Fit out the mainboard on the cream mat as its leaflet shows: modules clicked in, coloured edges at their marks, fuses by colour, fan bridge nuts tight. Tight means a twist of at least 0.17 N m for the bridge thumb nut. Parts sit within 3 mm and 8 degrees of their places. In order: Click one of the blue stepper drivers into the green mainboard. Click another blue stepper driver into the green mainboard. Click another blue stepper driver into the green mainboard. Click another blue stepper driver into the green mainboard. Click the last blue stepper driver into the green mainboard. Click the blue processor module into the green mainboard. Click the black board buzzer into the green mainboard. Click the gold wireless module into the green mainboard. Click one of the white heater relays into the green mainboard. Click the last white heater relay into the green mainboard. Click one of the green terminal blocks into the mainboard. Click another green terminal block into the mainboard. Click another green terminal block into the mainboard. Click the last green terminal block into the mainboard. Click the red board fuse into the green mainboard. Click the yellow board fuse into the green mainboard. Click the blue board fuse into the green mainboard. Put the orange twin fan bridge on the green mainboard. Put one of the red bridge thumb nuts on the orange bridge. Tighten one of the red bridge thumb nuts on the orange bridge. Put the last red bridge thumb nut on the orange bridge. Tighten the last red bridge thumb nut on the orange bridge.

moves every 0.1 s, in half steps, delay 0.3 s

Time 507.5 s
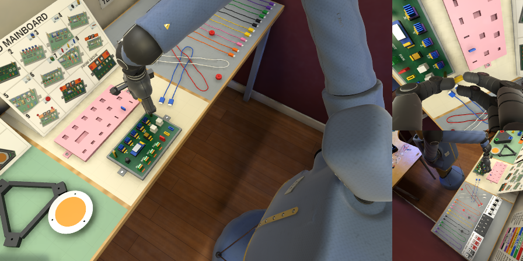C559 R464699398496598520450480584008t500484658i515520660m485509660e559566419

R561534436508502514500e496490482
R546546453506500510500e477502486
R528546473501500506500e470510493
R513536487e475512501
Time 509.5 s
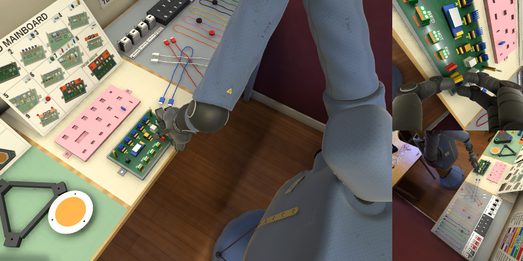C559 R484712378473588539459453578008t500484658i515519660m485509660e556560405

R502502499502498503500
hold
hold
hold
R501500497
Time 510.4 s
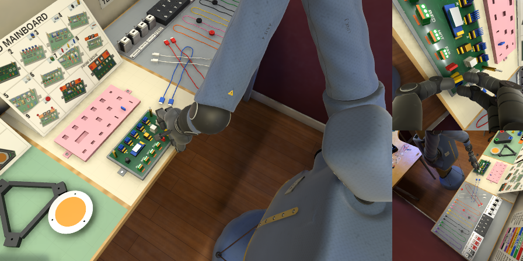C559 R484713378471587539460452578008t500484658i515519660m485509660e555560405

hold
hold
hold
R500498500
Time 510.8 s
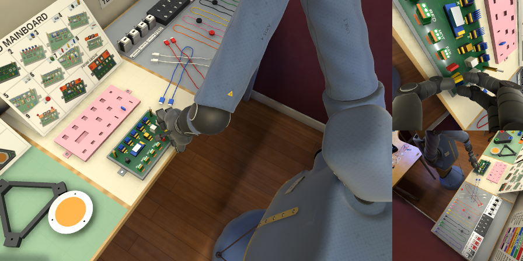C559 R484713378471587539460452578007t500484658i515519660m485509660e555560404

hold
Rt500501500i500498499
Ri500499500
R499498498t500499500i500501500m500501500
Rt500498500i500502500m500502500
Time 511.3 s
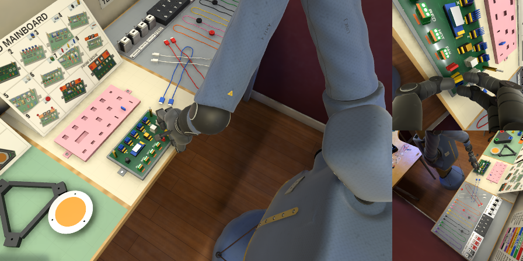C559 R484713378471587539459452578008t500484658i515519660m485509660e555560405

Rt500498500
Rm500502500
Rt500497500i500502500m500503500
Rt500496501i500501500
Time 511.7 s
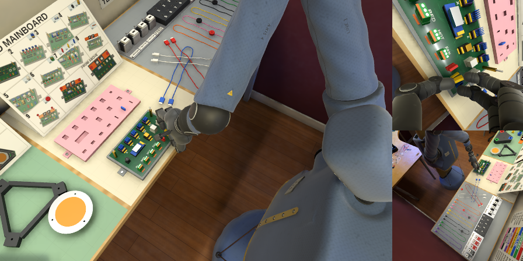C559 R484713378471587539459452578010t500483658i515521660m485510660e555560405

Ri500499500
R501496497i500497500
Rt500498501
hold
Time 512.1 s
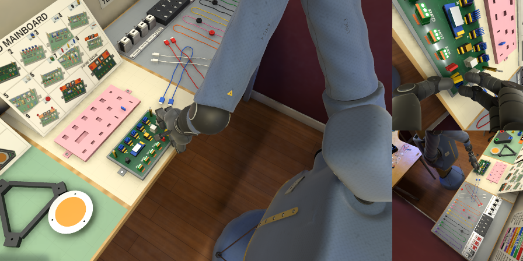C559 R484713378471587539459452578014t500480658i515522660m485512660e555560405

hold
Rt500500499
Rt500500499
R502496496t500499500i500501500m500503500
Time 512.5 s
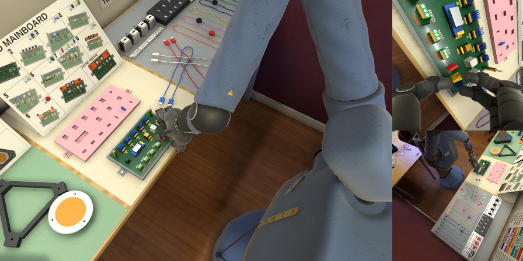C559 R484713378471587539459452578015t500479658i515519660m485513660e555560405

R505494497t500501501i500500499m500506500
R505488497t500499501i500502500m500508500
R506484494
R507476493498502501500m500503500e522488498
R506468494498506501500e527484495
R502470496496522498500
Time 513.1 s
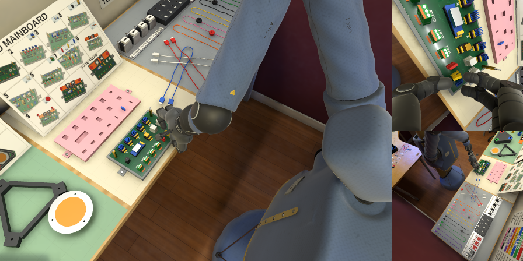C559 R484712378471587539459452578019t500478658i515520660m485519660e556560405

R500484496494544494500t500501500i500499500m500499500
R495492496490566495500
R492494495485582495500e461520494
R496494498482592497500i500499500e465526512
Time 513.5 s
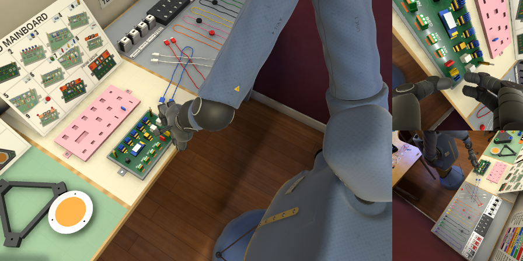C559 R486706377476588540468454583021t500478659i515521660m485521660e561556403

R496496498481596500500t500501500i500498500m500499500
R497496499483596503500
R497498499483594506500i500499500
R499498498485594510500e507546583
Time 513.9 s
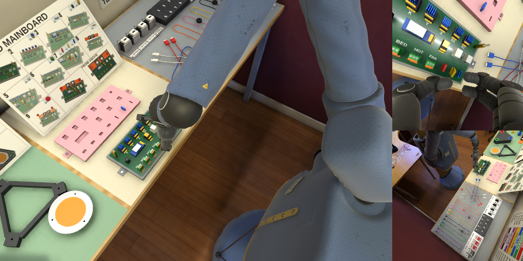C559 R485706377503593536522465591019t500479659i515520660m485520660e554560402

R499498498486594511500
R501498497488594515500
R501498497490594518500e537550593
R502500496493594519500
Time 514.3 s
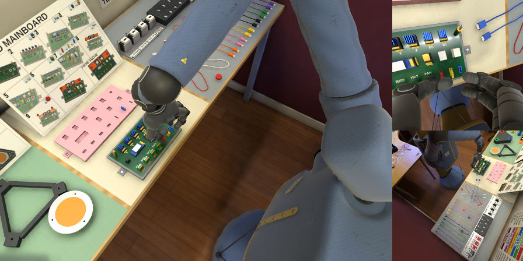C559 R485706377517597516578477558017t500479659i515519660m485519660e552569417

R502500496496590519500
R502502496499584517500e532534555
R501502494500574514500
R501504494502554511500
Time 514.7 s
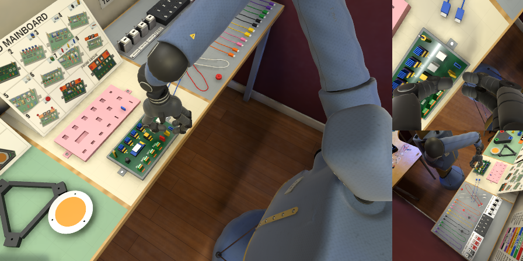C559 R485706376510600501599490495017t500479659i515519660m485519660e559579435

R501508497501530506500
R501506497501514502500
hold
hold
